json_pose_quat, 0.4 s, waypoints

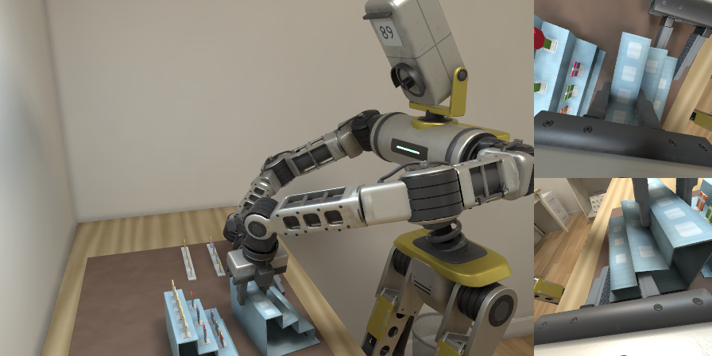R 449 -33 48, -1 90 -43, 100 0 -3, 36. L 519 19 90, -1 -35 -94, -100 0 1, 36. Base. Camera 856 816 605, -41 -86 -29, -90 43 -2
{"right": {"position": [0.449, -0.033, 0.048], "rotation": [0.388, -0.603, -0.591, -0.370], "gripper": 0.036}, "left": {"position": [0.519, 0.019, 0.090], "rotation": [0.128, 0.696, -0.696, 0.122], "gripper": 0.036}, "base": [0.000, 0.000, 0.000]}

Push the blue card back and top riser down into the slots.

{"right": {"position": [0.449, -0.033, 0.045], "rotation": [0.388, -0.601, -0.591, -0.373], "gripper": 0.027}, "left": {"position": [0.519, 0.019, 0.082], "rotation": [0.125, 0.696, -0.696, 0.123], "gripper": 0.031}}
